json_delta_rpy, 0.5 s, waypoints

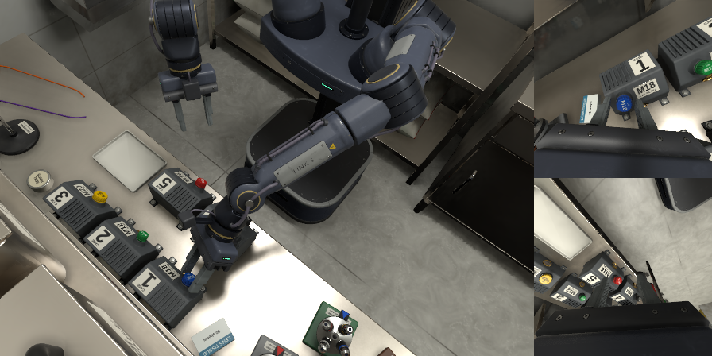R 563 -60 165, 19 31 -93, -86 51 0, 50. L 803 158 75, 70 0 -71, -37 -85 -37, 42. Camera 893 351 840, -42 -26 -87, -64 77 8

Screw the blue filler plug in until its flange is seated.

{"right": {"position": {"x": 0.1, "y": -0.5, "z": 0.0}}, "left": {"position": {"x": -26.6, "y": -1.7, "z": 31.5}, "grip": 0.73}}
